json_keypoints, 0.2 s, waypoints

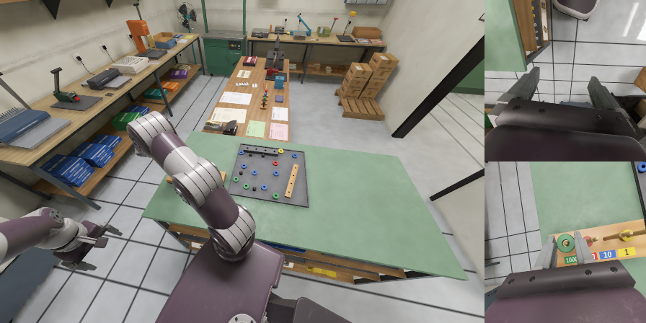R 531 -434 178, 14 -56 -82, -97 -24 0, 35. L 435 13 212, 0 0 -100, -11 99 0, 94. Base. Head -65 50. Camera -24 -71 802, 27 -58 -77, -90 -43 0
{"right": {"points": [514.9, -366.7, 275.6, 558.0, -427.3, 177.5, 504.8, -440.3, 177.5]}, "left": {"points": [434.7, 13.1, 332.4, 428.1, 69.4, 212.2, 441.0, -43.9, 212.5]}, "base": [0.0, 0.0, 0.000], "head": [-1.131, 0.873]}

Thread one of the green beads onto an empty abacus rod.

{"right": {"points": [515.4, -366.8, 250.2, 541.7, -431.5, 152.2, 522.3, -436.3, 152.2]}, "left": {"points": [434.8, 12.9, 332.3, 428.1, 69.2, 212.2, 441.1, -44.0, 212.5]}}
